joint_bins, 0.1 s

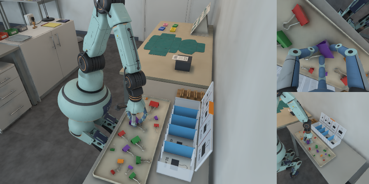R joints 35 12 131 14 28 -138, 269 -207 21, 1 -1 -100, -2 100 -1, 32, tips 0 -23 144, 25 15 147, -18 6 143. Torso joints 161. Base. Camera 443 -885 714, -19 79 -59, 97 23 0

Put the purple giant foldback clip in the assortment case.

128 128 128 128 128 128 28 128 128 128 128 128 128 128 128 128 128 128 128 128
